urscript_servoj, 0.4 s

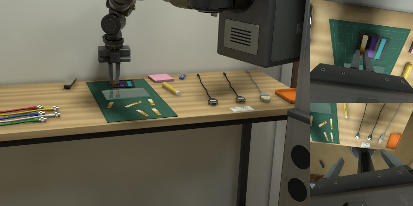R joints 120 5 -82 131 -77 30 -139, 315 -35 306, 0 0 -100, 0 -100 0, 110. L joints 89 4 -124 46 -60 21 113, 674 162 27, 5 -3 -100, -44 -90 0, 11. Torso joints 714. Base. Camera -847 1077 555, 77 -55 -33, -58 -81 1
servoj([2.1005, 0.0932, -1.4227, 2.2849, -1.3418, 0.5165, -2.4191]) # right
rq_move(0) # right
servoj([1.5517, 0.0712, -2.1636, 0.8115, -1.0396, 0.3598, 1.9709]) # left
rq_move(230) # left
set_torso([0.714])
set_base([0.000, 0.000, 0.0000])

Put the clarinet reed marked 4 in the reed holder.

servoj([1.5498, 0.0745, -2.1627, 0.8155, -1.0354, 0.3510, 1.9734]) # left
rq_move(235) # left
set_base([0.000, 0.000, 0.0001])
